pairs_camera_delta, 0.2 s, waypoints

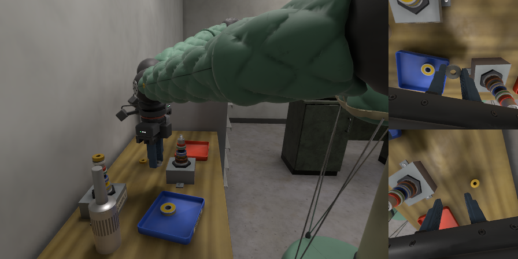R -136 17 783, -1 94 34, -95 -11 29, 43. L -107 87 639, 0 94 35, 30 -33 89, 28. Camera 414, 1 -94 -34

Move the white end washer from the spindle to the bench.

R: position x=+35 y=-27 z=-33 rotation rx=-0.1 ry=+0.1 rz=-0.4 grip=+1 | L: position x=-20 y=+48 z=-17 rotation rx=-0.1 ry=-0.1 rz=+0.3 grip=-27
